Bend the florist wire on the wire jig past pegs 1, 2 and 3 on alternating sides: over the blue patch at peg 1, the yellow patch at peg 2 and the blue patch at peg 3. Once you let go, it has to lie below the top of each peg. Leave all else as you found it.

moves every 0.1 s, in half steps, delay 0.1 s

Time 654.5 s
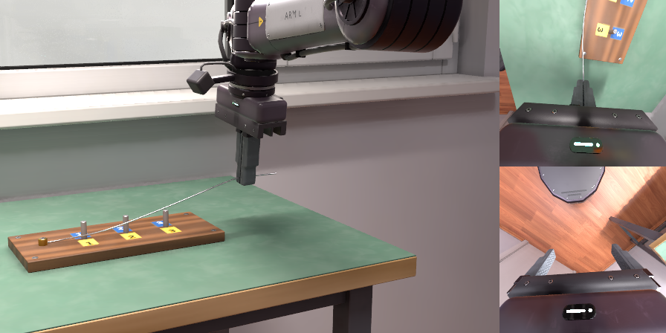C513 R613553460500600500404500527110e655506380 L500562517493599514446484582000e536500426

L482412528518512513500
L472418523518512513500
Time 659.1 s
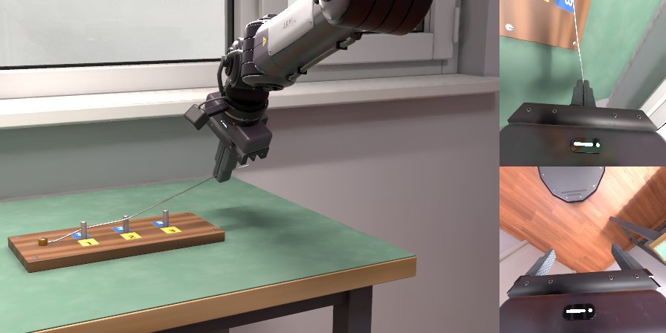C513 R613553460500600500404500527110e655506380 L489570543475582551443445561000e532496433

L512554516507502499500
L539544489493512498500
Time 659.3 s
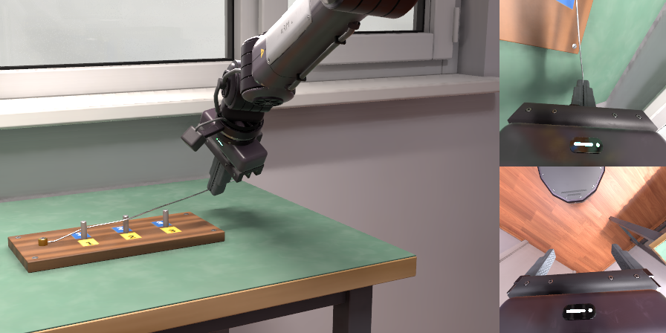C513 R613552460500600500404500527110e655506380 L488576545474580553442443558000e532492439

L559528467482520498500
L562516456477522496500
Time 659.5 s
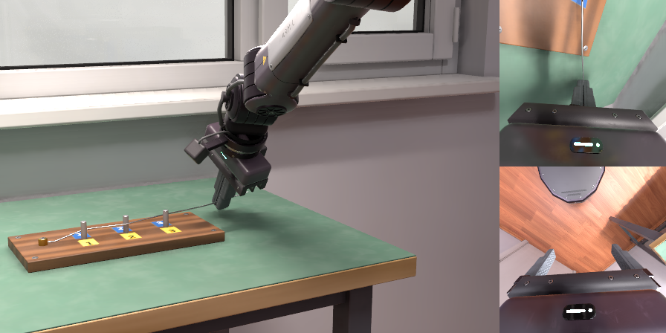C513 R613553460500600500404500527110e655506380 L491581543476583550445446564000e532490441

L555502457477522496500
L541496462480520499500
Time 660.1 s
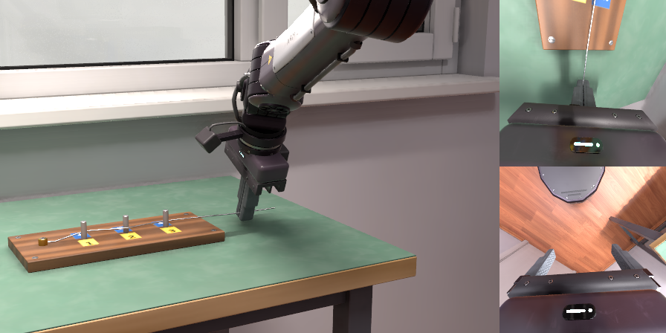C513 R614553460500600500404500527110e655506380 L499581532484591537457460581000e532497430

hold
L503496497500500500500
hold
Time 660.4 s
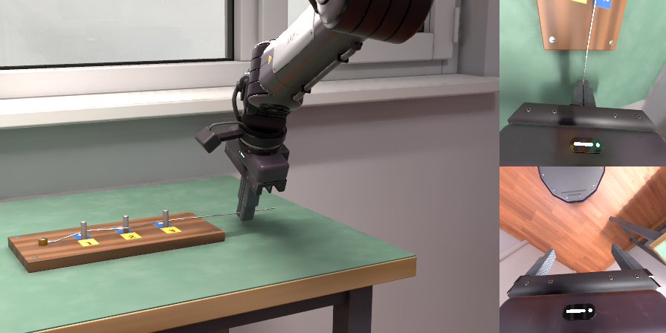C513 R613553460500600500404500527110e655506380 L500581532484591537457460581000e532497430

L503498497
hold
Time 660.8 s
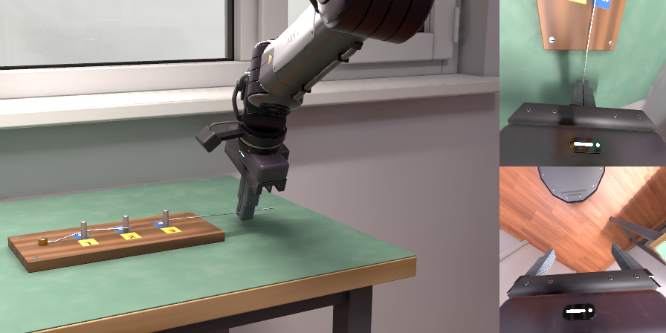C513 R614553460500600500404500527110e655506380 L499581532484591537457460581000e532497430

L502498496
hold
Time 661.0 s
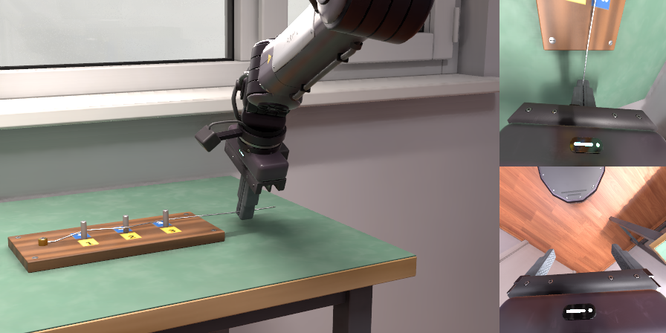C513 R614553460500600500404500527110e655506380 L499581531484591537457460581000e531497429

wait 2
L500496497500500500527
hold
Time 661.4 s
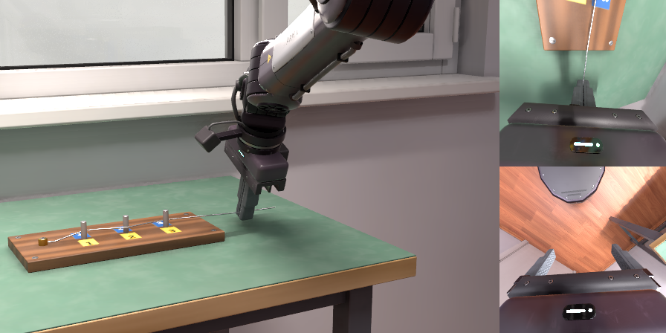C513 R614553460500600500404500527110e655506380 L499581531484591537457460581000e531497430

hold
L502498496
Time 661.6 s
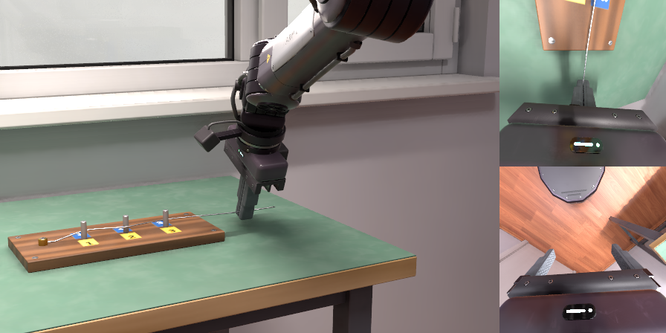C513 R614553460500600500404500527110e655506380 L499581532484591537457460581007e531497430

hold
hold
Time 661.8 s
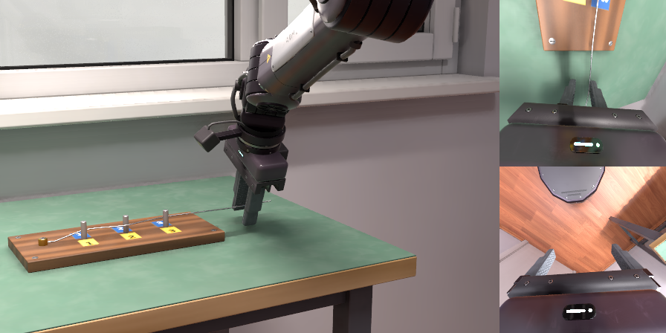C513 R614553460500600500404500527110e655506380 L499581531484592537457460581027e531497430

L504486499
L508464500
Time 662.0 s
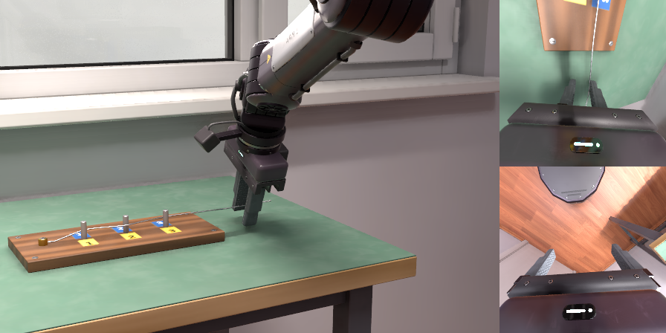C513 R614553460500600500404500527110e655506380 L499581531484592537457460581027e531497430

L500444494
L475432482
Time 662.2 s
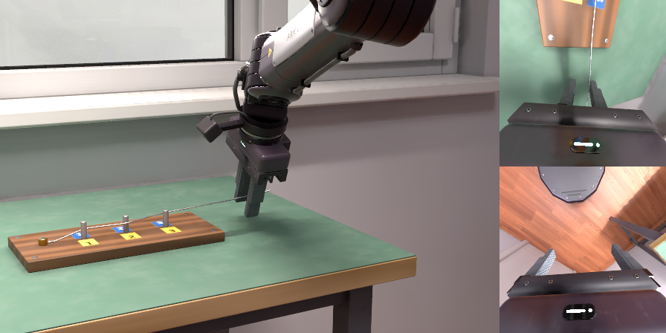C513 R614553460500600500404500527110e655506380 L500576532484591537457460581027e531498428

L450438470499496499500
L432460462497490497500
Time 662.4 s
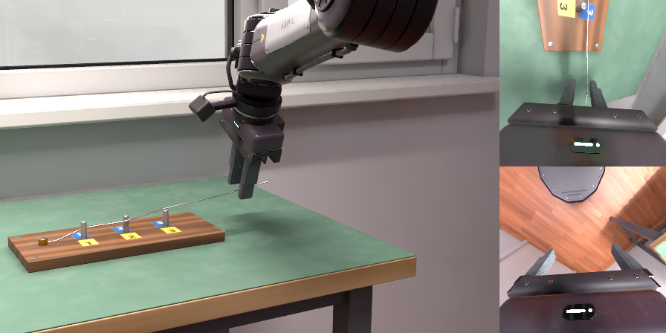C513 R614553460500600500404500527110e655506380 L496568529484591537457460581027e531499425

L425480458496488498473
L424488459494486500500
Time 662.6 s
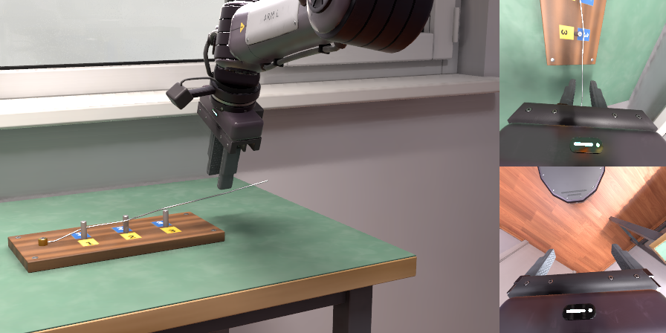C513 R614553460500600500404500527110e655506380 L488565525483592535453461579027e529499423

L424492459496484498500
L424496456494484497500
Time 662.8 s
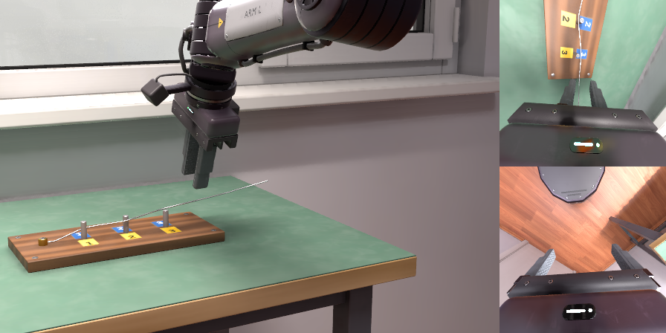C513 R613553460500600500404500527110e655506380 L479564521482593532448463577027e526498422

L425500455493486498500
L425504458494486500500
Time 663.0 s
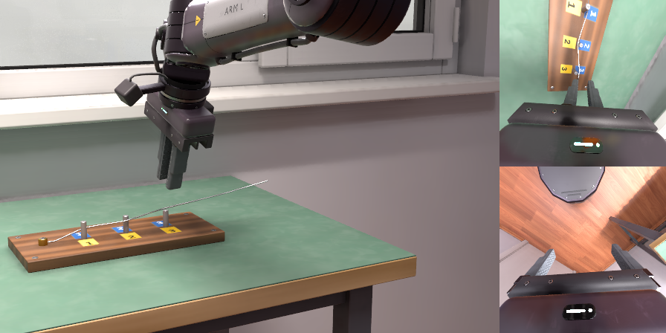C513 R614553460500600500404500527110e655506380 L471565516481594529444465575011e524497422

L425510458496484498500
L425512458496484498500
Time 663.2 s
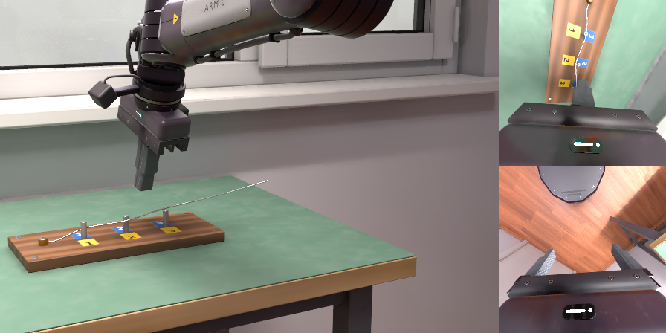C513 R614553460500600500404500527110e655506380 L462566512480594526439467572000e521496422

L435522462496488501500
L457536474499494501500
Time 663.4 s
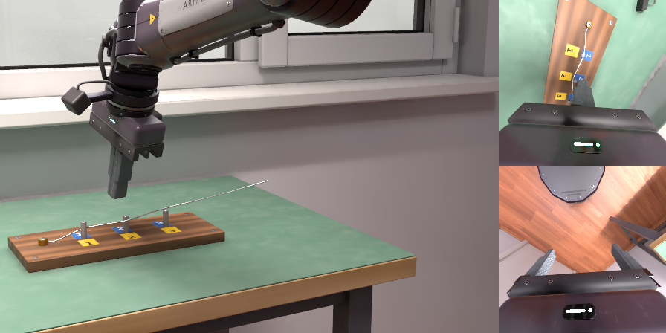C513 R614553460500600500404500527110e655506380 L454568507479595523435469569000e517493424

L479544484
L493542493
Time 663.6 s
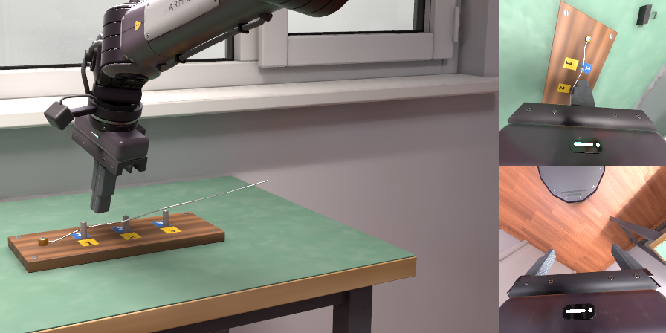C513 R613553460500600500404500527110e655506380 L450573505479595523434469568000e514491425

L500534497
L503524497
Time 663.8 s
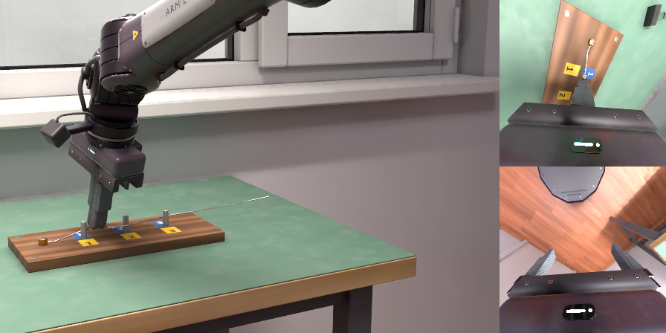C513 R614553460500600500404500527110e655506380 L449578505479595523434469568000e513489428

L502516496
L503510494
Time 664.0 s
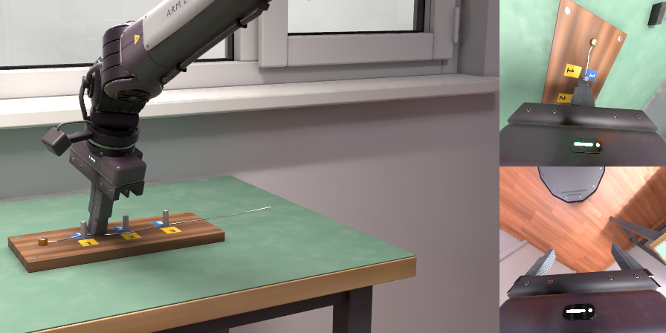C513 R614553460500600500404500527110e655506380 L449579505478595523434469568000e512487430

hold
hold
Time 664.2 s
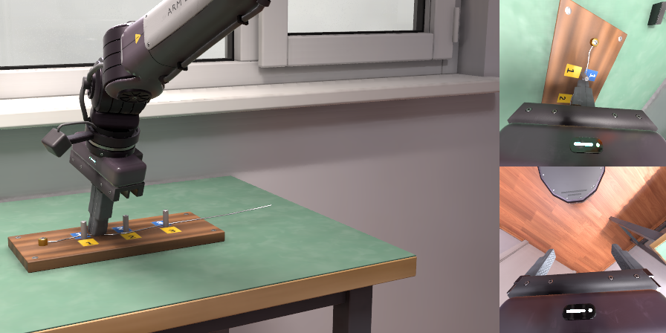C513 R614553460500600500404500527110e655506380 L449580505478595523434468568000e512486431

hold
L503480494e510516485
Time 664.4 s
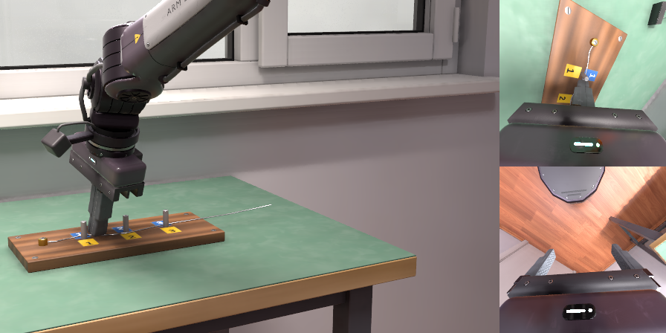C513 R614553460500600500404500527110e655506380 L449580505478595523434468568000e512486431

L504448496499500499540e517528468
L503422497500500500540
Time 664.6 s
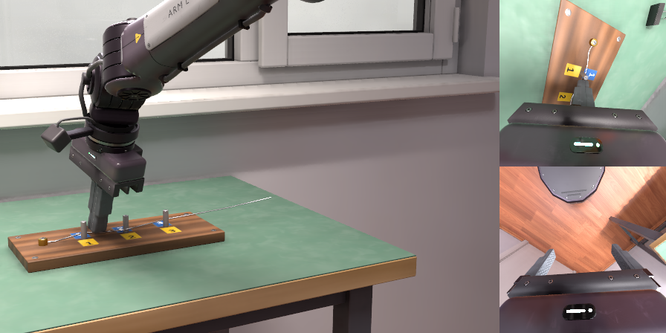C513 R613553460500600500404500527110e655506380 L449577505479595523434469568000e513488429

L506410495500500503540
L507416496500500500540
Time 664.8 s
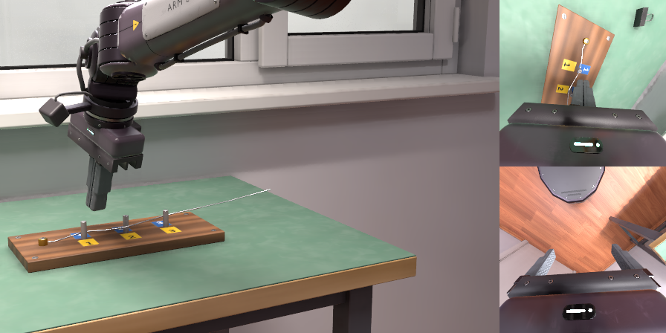C513 R613553461500600500404500527110e655506380 L449568505479595523434469568008e515491425

L507430499500500500540
L507450502500500500540
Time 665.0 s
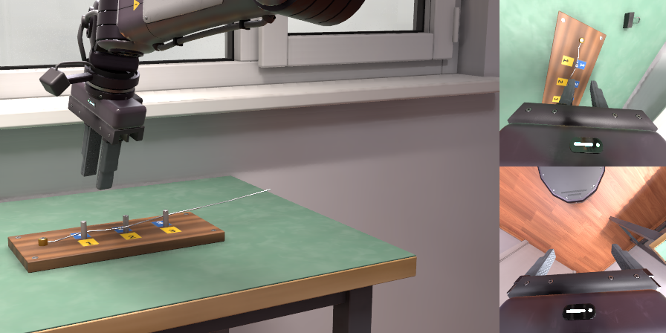C513 R614552460500600500404500527110e655506380 L450559505478595523434469568037e516493423

L506472500499500499534
L501484499
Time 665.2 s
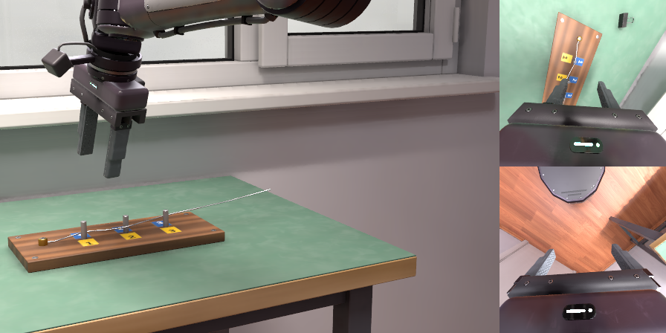C513 R614553460500600500404500527110e655506380 L450555505478595522434469569065e517493422

hold
hold
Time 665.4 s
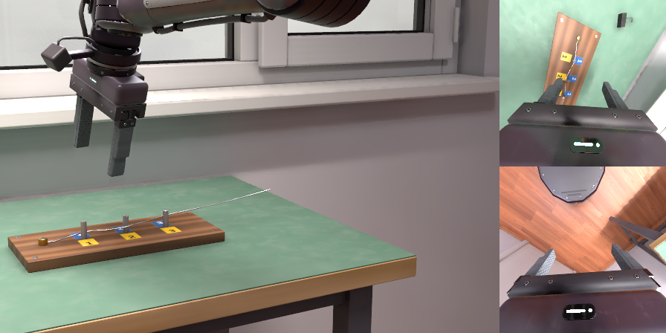C513 R613553460500600500404500527110e655506380 L450554505479595522434469568078e517493423

hold
hold
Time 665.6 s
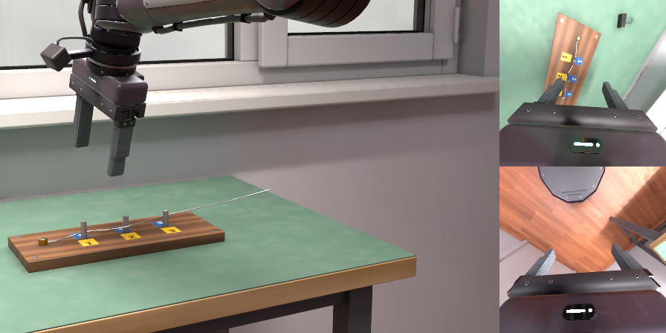C513 R613553460500600500404500527110e655506380 L450554505479595522434469568078e517493423

hold
hold
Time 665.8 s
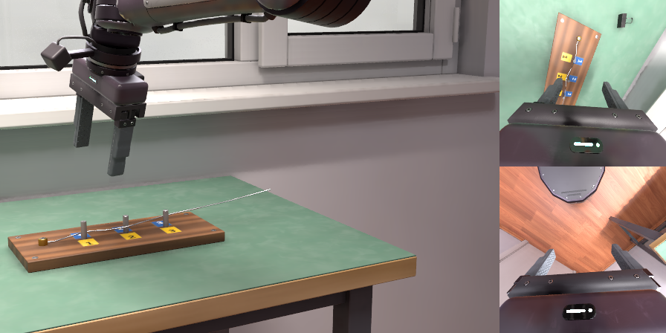C513 R614553460500600500404500527110e655506380 L450554505479595522434469569078e517493423

hold
hold
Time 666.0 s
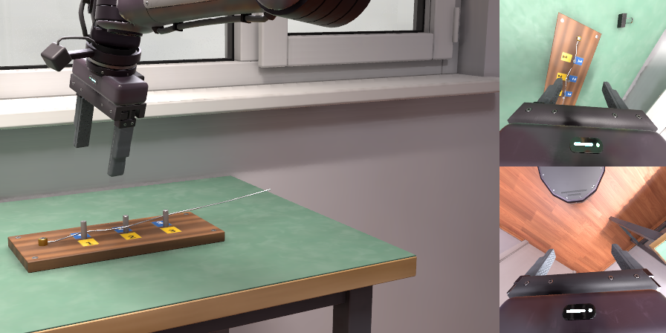C513 R614553460500600500404500527110e655506380 L450554505479595522434469569078e517493423

hold
hold
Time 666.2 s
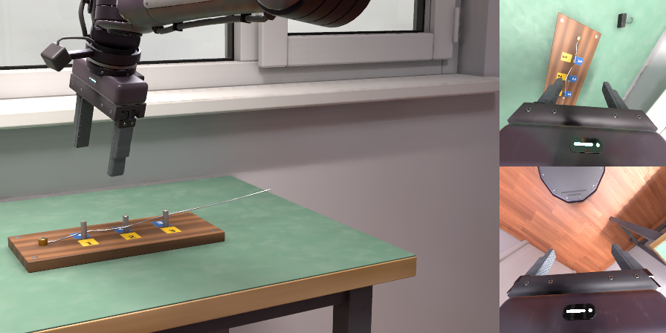C513 R614553460500600500404500527110e655506380 L450554505479595522434469569078e517493423

hold
hold
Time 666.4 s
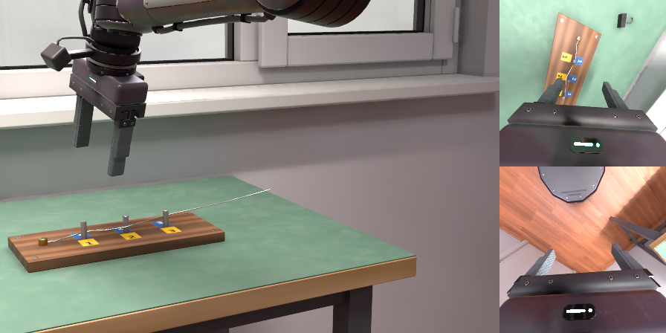C513 R614553460500600500404500527110e655506380 L450554505479595522434469569078e517493423

done
